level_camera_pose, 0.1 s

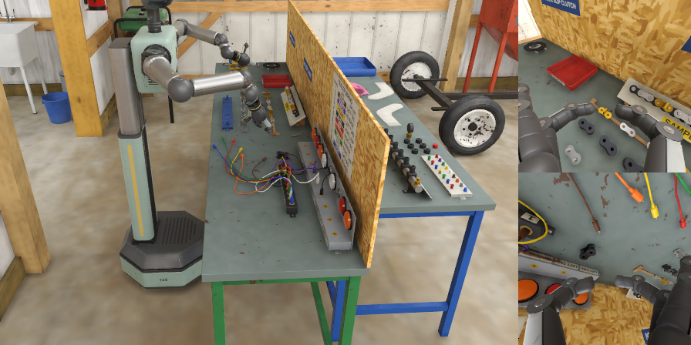R 26 891 1985, 28 89 37, -69 -8 72, 26, tips 0 -23 129, 23 102 129, 0 21 131, -23 102 129. L -17 832 2807, 70 47 54, 61 -1 -79, 25, tips 0 23 129, 23 -102 129, 0 -20 131, -23 -103 129. Base. Camera 1057, 0 49 87, 100 0 0
R506723746528589537431492572026t500500500i500500500m500500500r500500500 L496708952570547554561499421025t500500500i500500500m500500500r500500500 B500500500

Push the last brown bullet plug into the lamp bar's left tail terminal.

R507723745528589537431491572026i500501499 L496708951570547554561499421025 B501502500
